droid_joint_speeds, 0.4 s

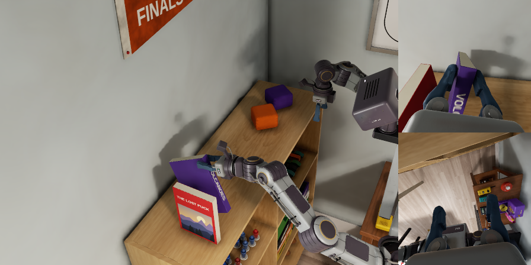R joints 157 7 4 53 -31 -106 31, 417 -230 198, 0 0 -100, 0 -100 0, 72. L joints 125 25 89 48 50 15 -80, 644 232 252, 98 0 -22, -3 -99 -14, 25. Torso joints 684. Base. Camera 70 1048 1189, 45 -63 -63, -85 -51 -10

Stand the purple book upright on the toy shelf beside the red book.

[0.00, 0.00, 0.00, 0.00, 0.00, 0.00, 0.00, 0.00, -0.10, 0.14, 0.01, 0.00, -0.23, -0.07, 0.05, 0.99, 0.000, 0.000, 0.000, 0.000]
